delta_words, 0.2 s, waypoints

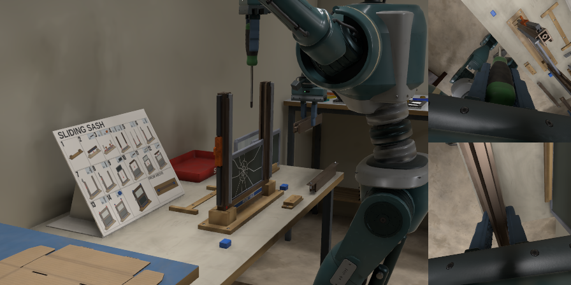R 320 354 1953, 1 100 0, -89 1 45, 21. L 91 72 1417, 0 100 0, -15 0 99, 29. Base. Camera 558, 0 21 98, 100 0 0

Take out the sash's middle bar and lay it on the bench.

R right 6 down 65 away 10 tipaway 0 close 21 L right 0 close 29 B500500500
